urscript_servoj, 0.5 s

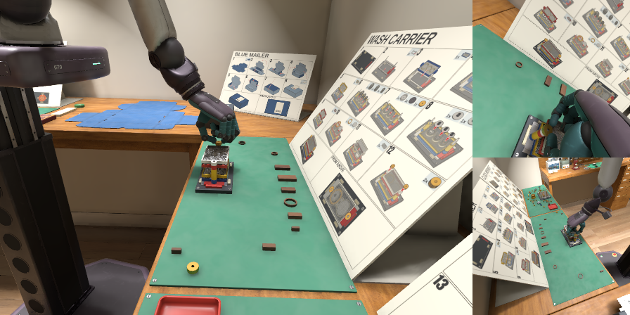R joints 15 52 21 120 18 -27 -33, 504 54 950, 0 0 -100, 99 12 0, 3, tips 14 34 107, 20 59 108, 7 44 72, -10 41 65, -22 40 58. Torso joints 855. Base. Camera 690 -547 1186, -21 89 -39, 97 24 3
servoj([0.2624, 0.9006, 0.3725, 2.0903, 0.3204, -0.4783, -0.5741])
rq_move(248)
set_thumb([0.014, 0.034, 0.107])
set_index([0.020, 0.059, 0.108])
set_middle([0.007, 0.044, 0.072])
set_ring([-0.010, 0.041, 0.065])
set_little([-0.022, 0.040, 0.058])
set_torso([0.855])
set_base([0.000, 0.000, 0.0000])

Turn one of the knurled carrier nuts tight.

servoj([0.2588, 0.8995, 0.3724, 2.0921, 0.3247, -0.4794, -0.5732])
rq_move(233)
set_thumb([0.017, 0.031, 0.105])
set_index([0.020, 0.063, 0.108])
set_ring([-0.010, 0.041, 0.064])
set_little([-0.021, 0.040, 0.058])
set_base([0.000, 0.000, 0.0003])
